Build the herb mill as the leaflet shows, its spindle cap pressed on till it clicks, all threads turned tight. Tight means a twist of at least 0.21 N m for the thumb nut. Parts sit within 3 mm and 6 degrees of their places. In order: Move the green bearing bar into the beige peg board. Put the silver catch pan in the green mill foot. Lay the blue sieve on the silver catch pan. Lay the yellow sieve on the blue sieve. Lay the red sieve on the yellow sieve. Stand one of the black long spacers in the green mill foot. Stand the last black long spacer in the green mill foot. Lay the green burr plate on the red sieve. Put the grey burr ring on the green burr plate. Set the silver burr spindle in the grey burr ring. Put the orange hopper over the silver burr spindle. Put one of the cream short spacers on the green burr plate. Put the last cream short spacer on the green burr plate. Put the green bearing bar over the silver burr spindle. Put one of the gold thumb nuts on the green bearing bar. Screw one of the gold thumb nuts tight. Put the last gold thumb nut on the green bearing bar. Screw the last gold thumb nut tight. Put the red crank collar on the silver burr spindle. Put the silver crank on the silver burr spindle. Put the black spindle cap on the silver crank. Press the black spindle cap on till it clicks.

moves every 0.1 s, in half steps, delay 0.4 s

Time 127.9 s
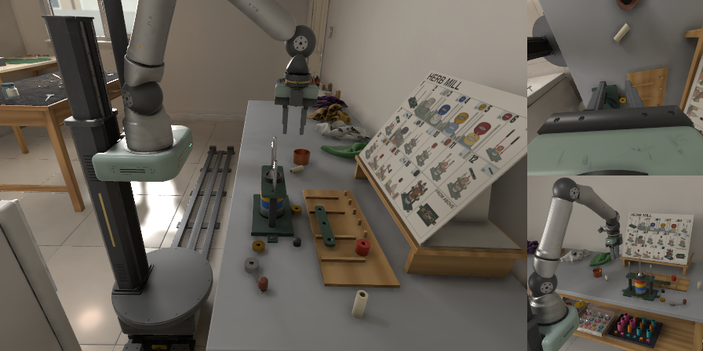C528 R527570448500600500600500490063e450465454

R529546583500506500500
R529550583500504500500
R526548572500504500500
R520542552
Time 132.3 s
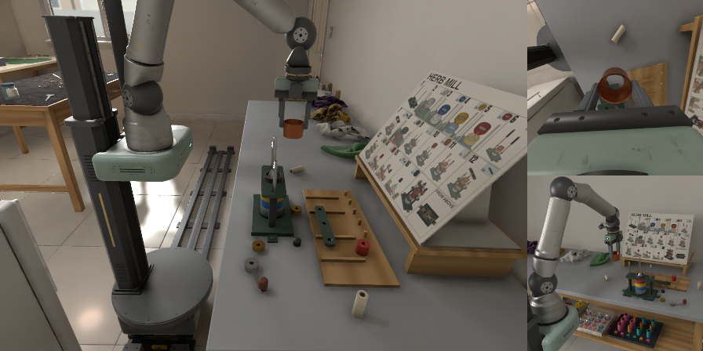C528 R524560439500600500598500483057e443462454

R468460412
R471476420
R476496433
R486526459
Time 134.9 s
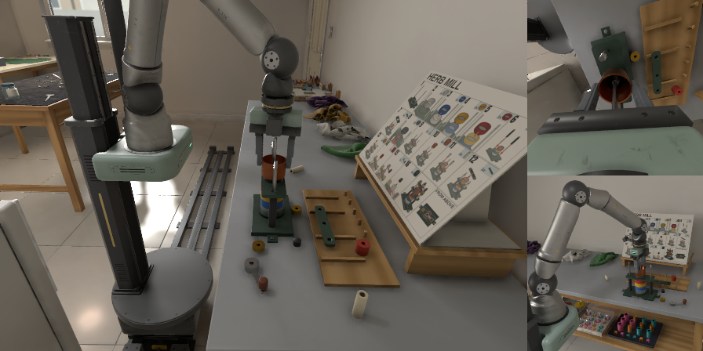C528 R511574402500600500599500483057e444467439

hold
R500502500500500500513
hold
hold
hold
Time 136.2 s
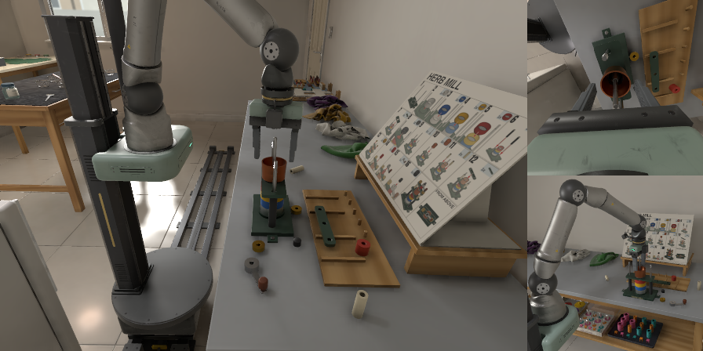C528 R511567404500600500599500483070e442465443

R530530590473530511500
R533536584472534512500e561520528
R536540581472534512466
R534546580473534513500
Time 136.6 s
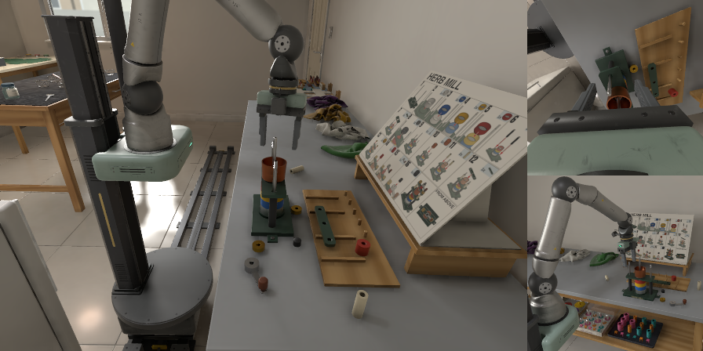C528 R515569422496599487595500469070e445463453

R536548578475534515500
R537550577476532519500
R537552577478532520500
R536554576478532520500
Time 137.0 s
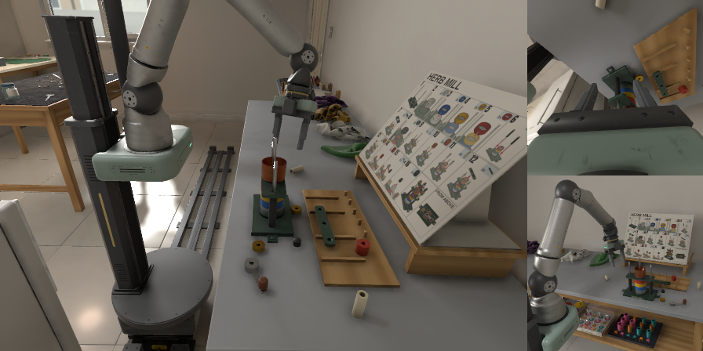C528 R523578441481593470584500446036e461469460

R530550564481528517500e581590536
R521544548488522513500
R512532525495514509500
R506514511
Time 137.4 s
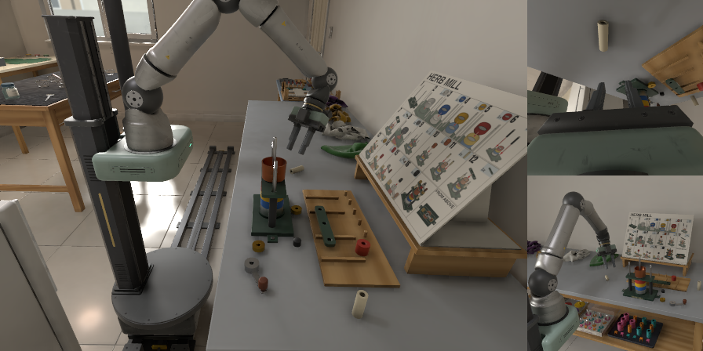C528 R531589458459583462568500427036e483487470

R500502503499500501500
hold
hold
R501500499
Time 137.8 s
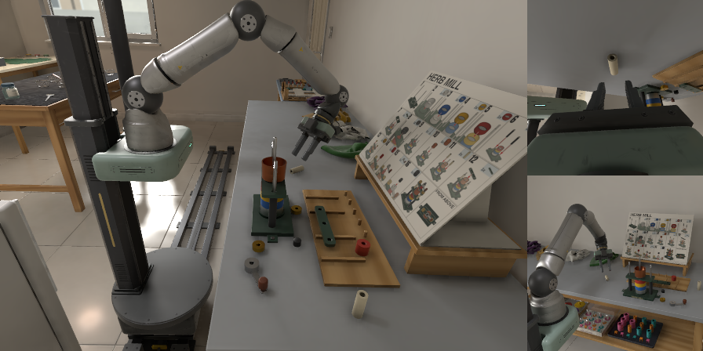C528 R534596465448577462560500420036e492498474

hold
hold
hold
R500520500
R501540499
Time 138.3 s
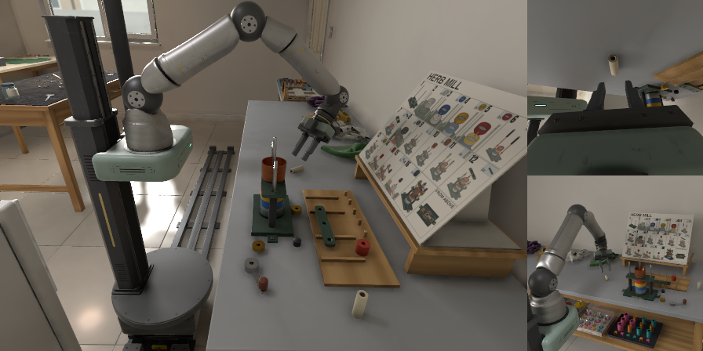C528 R534596465448576461560500420036e492499474

R503542500
R501534501501502499500
R500526500
R499518499
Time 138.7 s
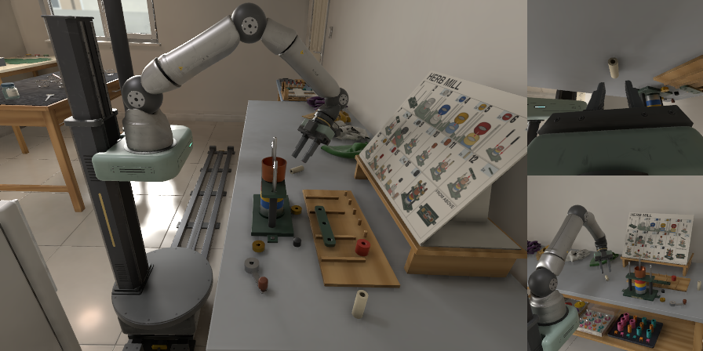C528 R534600465448576461560500420036e494501474

R500510500
R500504500500498500473
hold
R500500500500500500500
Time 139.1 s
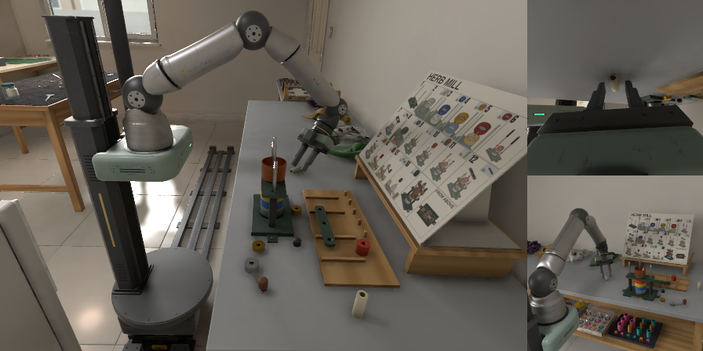C528 R535606465448577462559500419036e496504475

hold
R500496500
R500480500
R500462497501500499500
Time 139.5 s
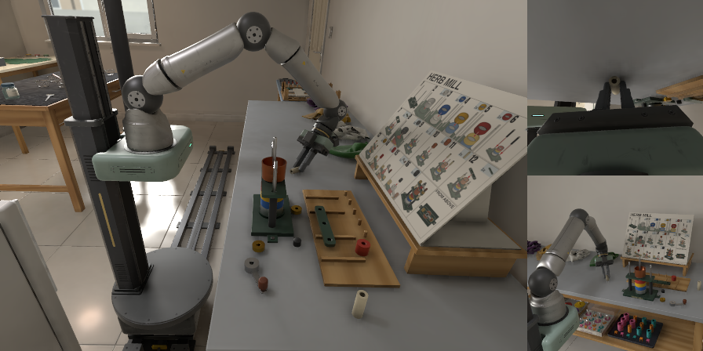C528 R535607465448577462560500420016e496505475

R502454477508496488500
R505452452515494478500e454432453
R507448432523490473500
R509446418529488467500
R509446412532488464500
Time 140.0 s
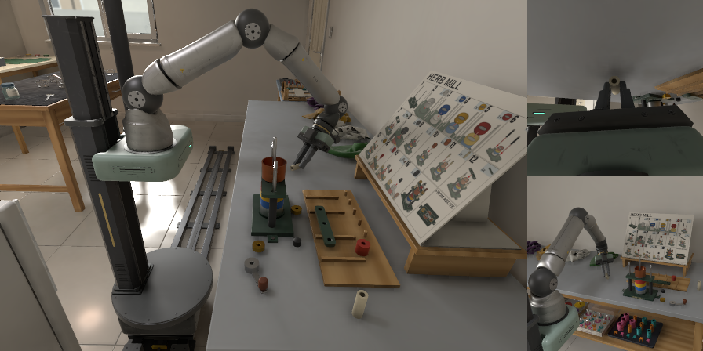C528 R535601464450578463560500420016e492498473

R509446412532488464500
R508446414532488467500
R501446412533488468500e422464425
R492446412533488468500e420472424
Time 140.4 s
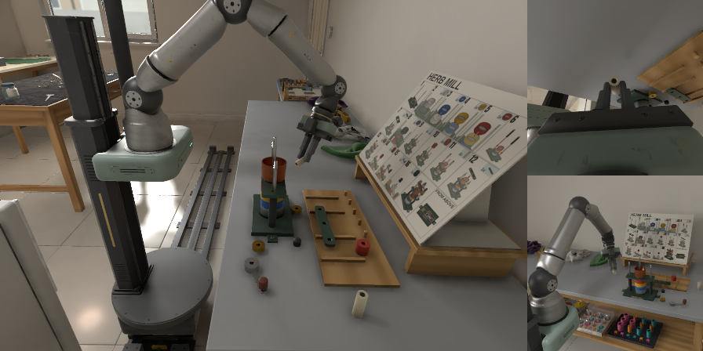C528 R536590448472593476566500425016e476481458

R484444415535488467500
R473442419536488468500
R463444420536488471500
R454444426538488472500
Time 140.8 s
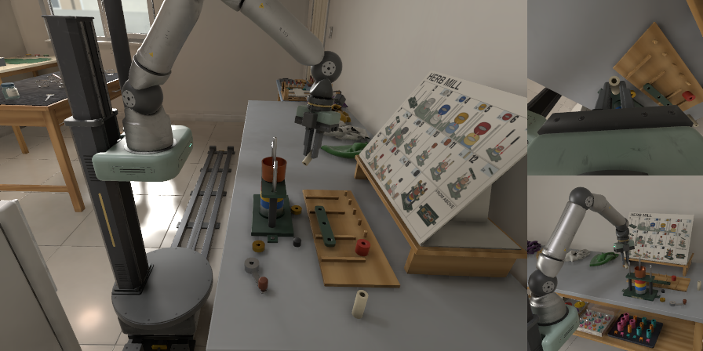C528 R537578428499600499573500432016e459473442

R447444430538488472500
R442448431539488474500
R442452431539486474500e442534425
R442462433538488475500
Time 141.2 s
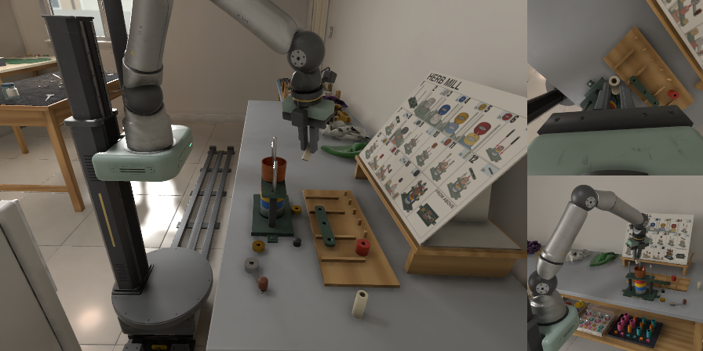C528 R530565411521594526579500438016e442471429

R445476439533490479500
R462502458524492487500
R480522475513496495500
R491518492504498498500
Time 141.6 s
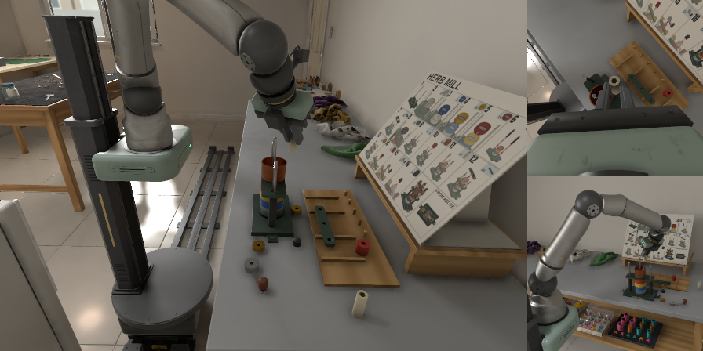C528 R518553395535577554584499446016e429477414

hold
R500502500
hold
hold
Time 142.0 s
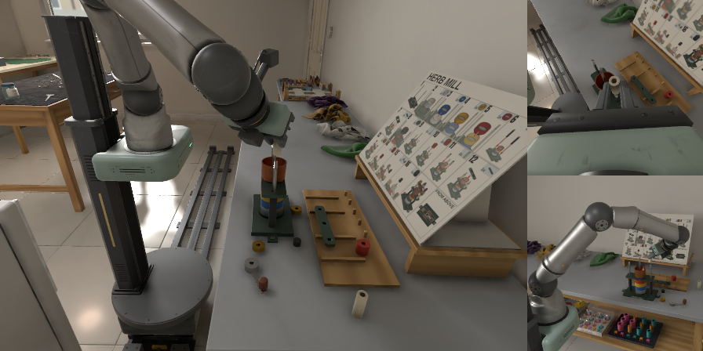C528 R511554387539564566586500450016e426484406

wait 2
R500504500
R500510500
R500514500
R500516500
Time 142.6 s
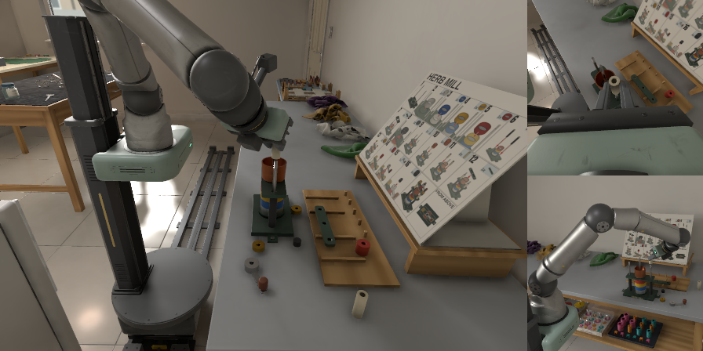C528 R510554387538564566587500450016e426484406

R500516500
R500516500
R500516500
R500516500
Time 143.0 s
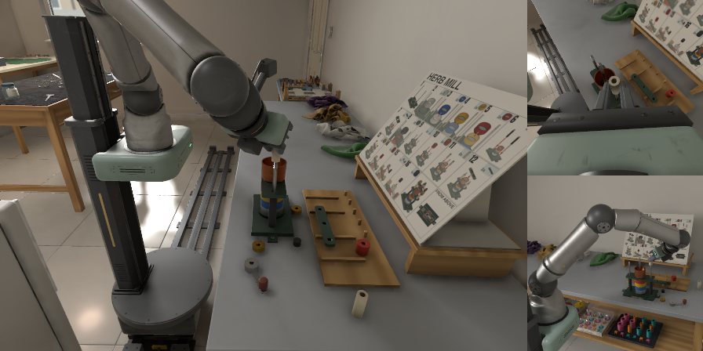C528 R510557387538564566587500450016e426485405

R500514500
R500510500
hold
hold
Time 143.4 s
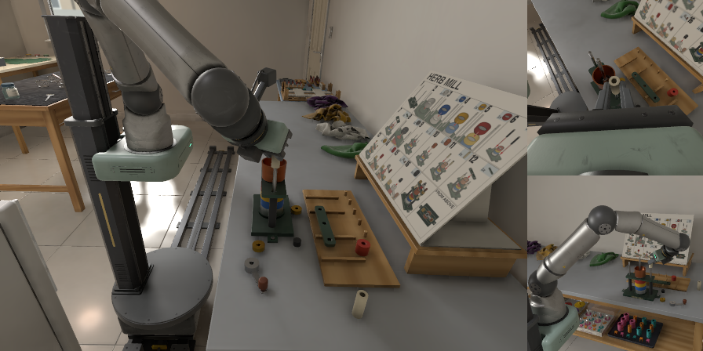C528 R510561387538564566587500450016e427486404

hold
R500522500
R500544500
R500552500
R500548500e500524480
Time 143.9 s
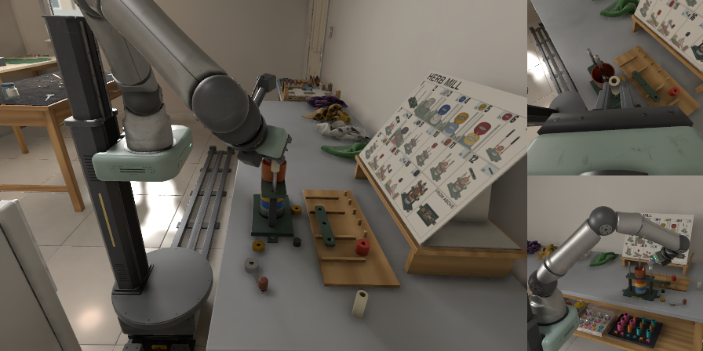C528 R511562387538564566587500450016e427486404

R500536500
R499524499
R500510500
hold
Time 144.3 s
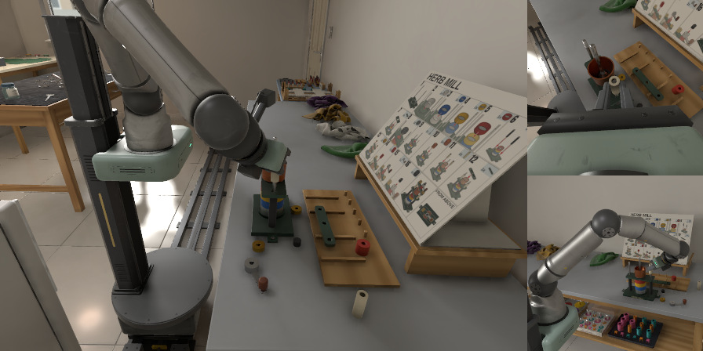C528 R510571387538564566587500450016e428491400

hold
R500502500500500500514
hold
hold
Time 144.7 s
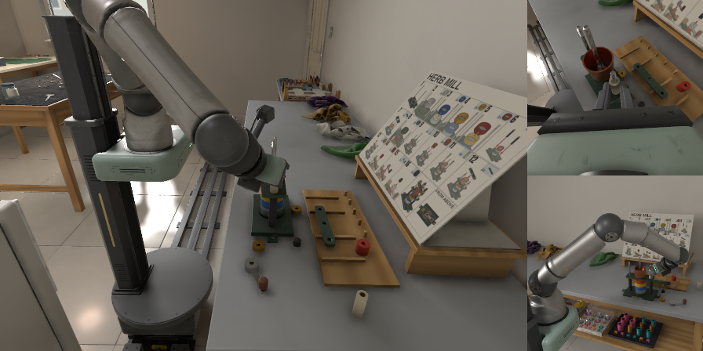C528 R510575387538564566587500450016e428492399

hold
R500486500
R500464500
R500448500
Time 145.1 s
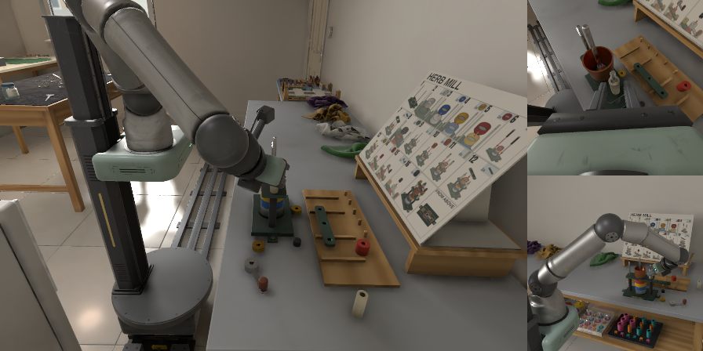C528 R510575387538564566587500450030e428492399

R500440500
R504446496500502500500
R510464487499508501500
R522488468493520504500
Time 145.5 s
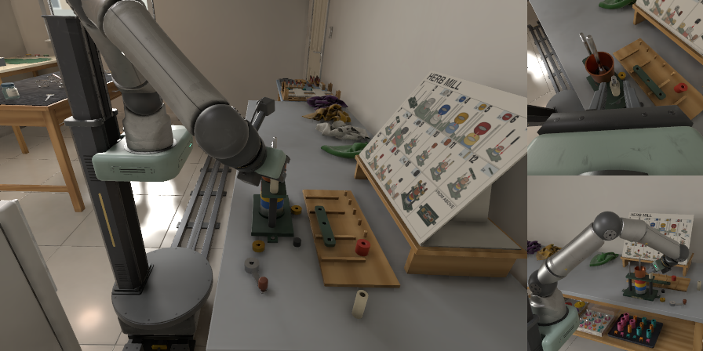C528 R510569387538564566587500450030e427489401

R536510445488538510500
R545524430486554514500
R552530420485562516500
R555532417485566519500e537498513
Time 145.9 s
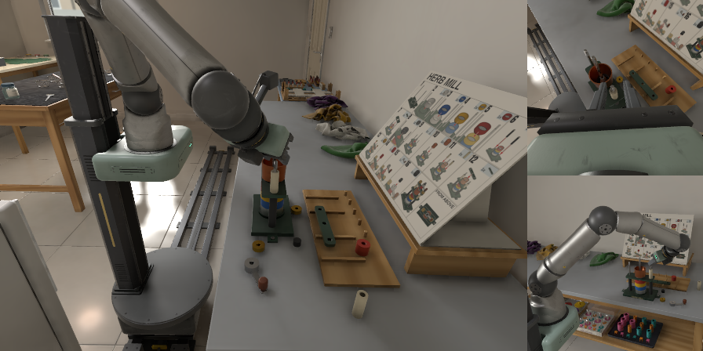C528 R513561383542567561582500443030e428486405

R555534414486568523500e550502514
R553536415488566524506
R553534415491566524500
R552536417496568524500
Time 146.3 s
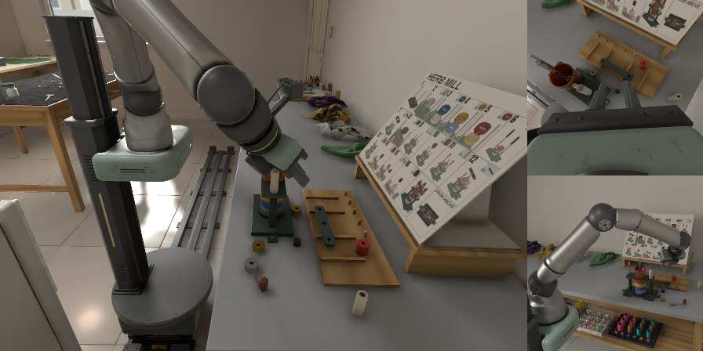C528 R524567367554578532550501413030e434485407

R550540418501568525500
R548544424501564525500
R544548431503560523500
R535550443506554520500
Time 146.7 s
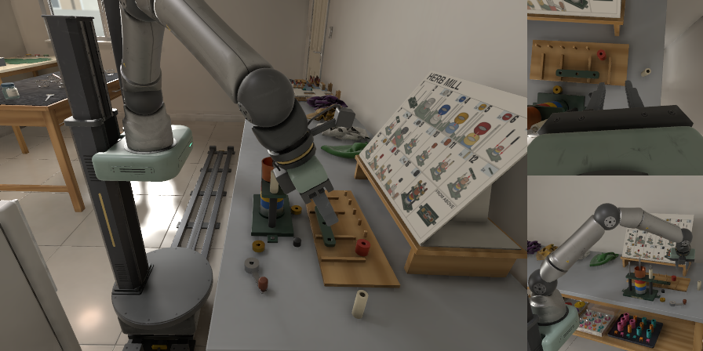C528 R535574348546589502501501400036e451490410

R526554461505540515500
R517546480500524508500
R505524491
R500506497500502500500
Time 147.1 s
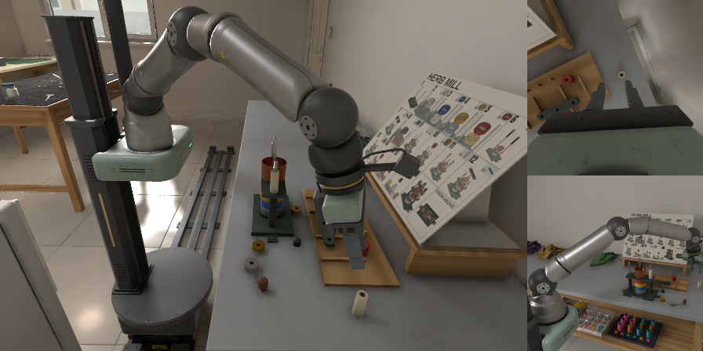C528 R544584333527596488457501410036e471512408

hold
hold
hold
hold
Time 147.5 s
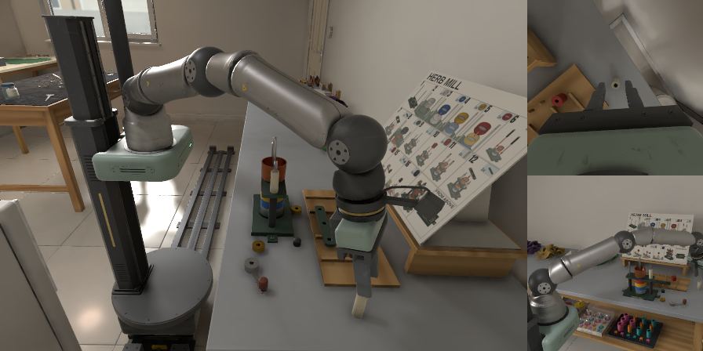C528 R546590330522597486447500415036e475523407

hold
R499520501
R499540501
R499544501
R500534500
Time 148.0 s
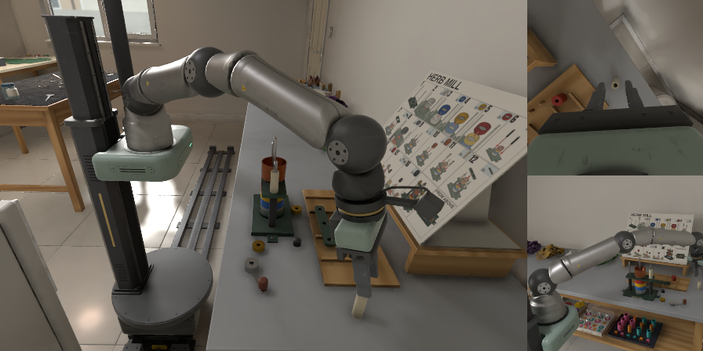C528 R546590330522597486447500415036e475523407

R500524500
R500518500
R500510500
R500506500500500500473
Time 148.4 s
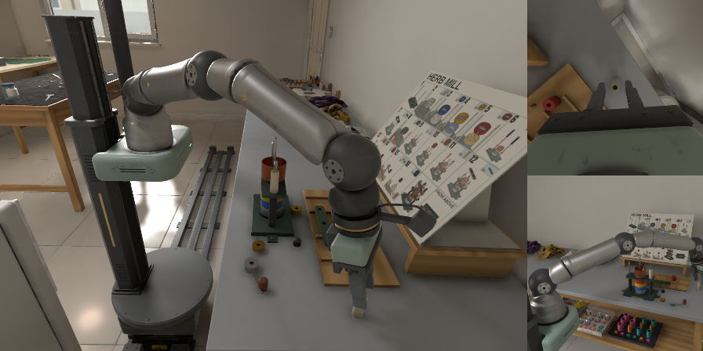C528 R546598330522597486447500415036e476525406

hold
hold
hold
R501496501
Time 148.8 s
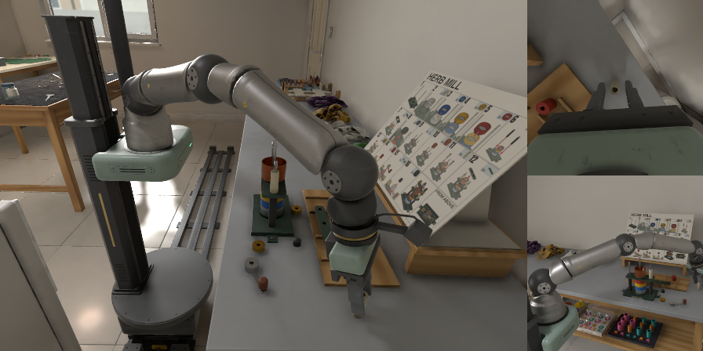C528 R546601330522597486447500415031e476526406

R500484508500494500500
R499468521500488500500
R498454548500474500500
R499448574500460500500
R499446588500454500500e472410532
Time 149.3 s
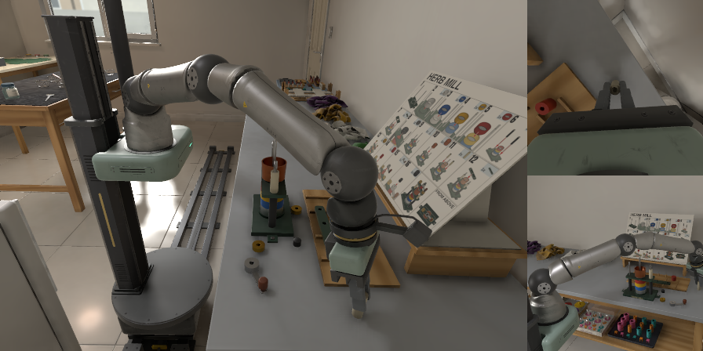C528 R546601331522597487448500415016e476524407

R497448593501450501500e468418530
R495448595501450501500e470426532
R495448595501450501500
R491450594501450501500
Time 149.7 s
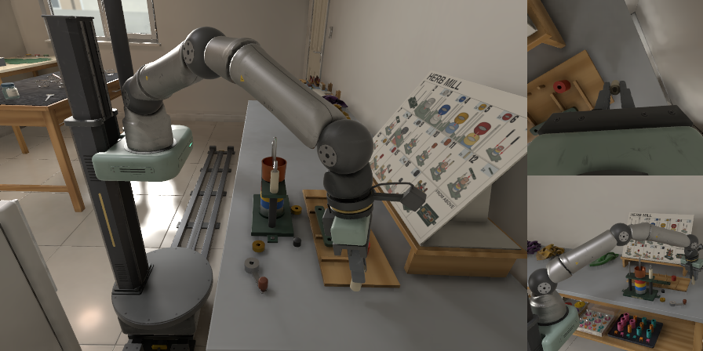C528 R546590343525596492469500405016e472506413

R485450591501450501500
R478448590500450500500
R468448588500450500500
R457448583501450501500
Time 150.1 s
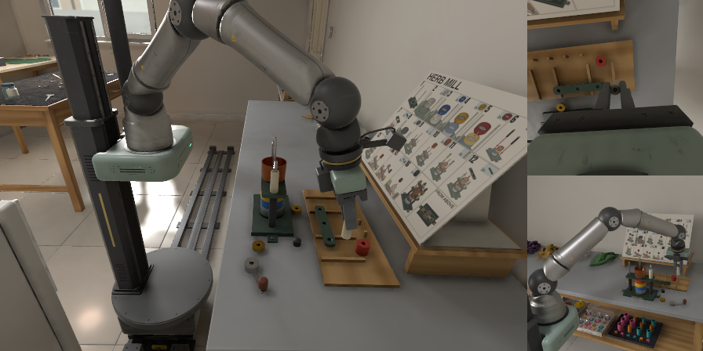C528 R545579364526597502507500400016e465490421

R451448578501452501500
R444450573501452501500e444454530
R437450572501450501500
R432452568501450501500
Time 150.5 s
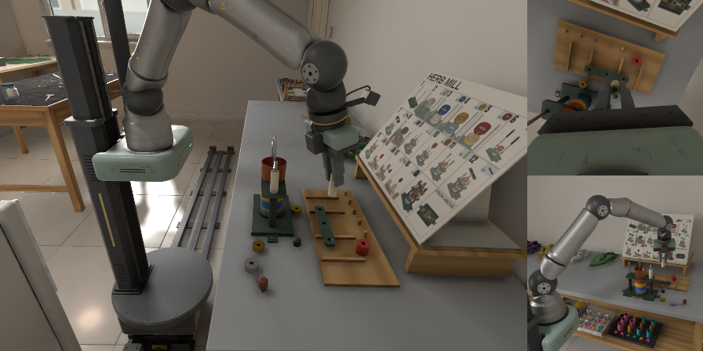C528 R539568384524597511545499411016e455478429

R434456569501450501500
R435466568501454501500
R441480562501458501500
R459502543501472501500
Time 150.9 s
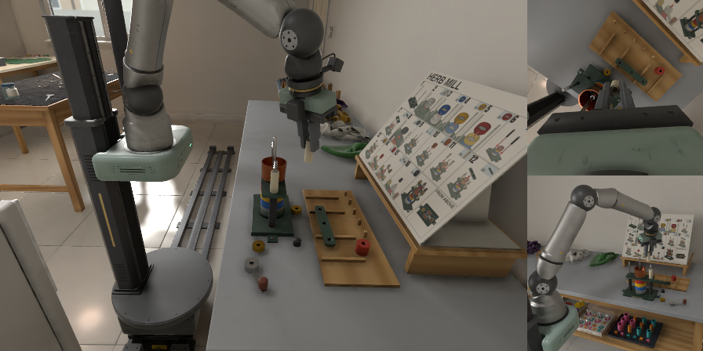C528 R526557401518597519575499434016e443467437

R476520522501486501500
R490518507
hold
hold
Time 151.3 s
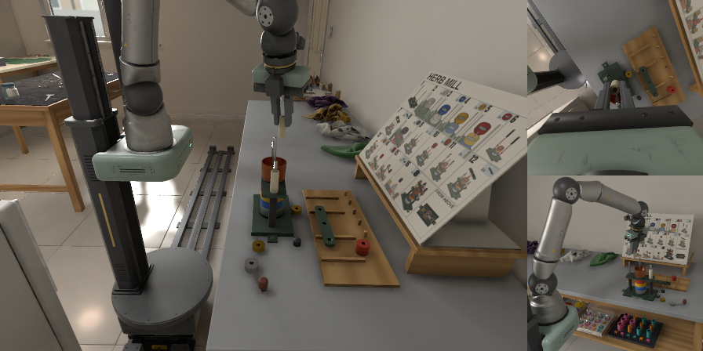C528 R513551415510597523593499462016e435462446

hold
hold
hold
hold
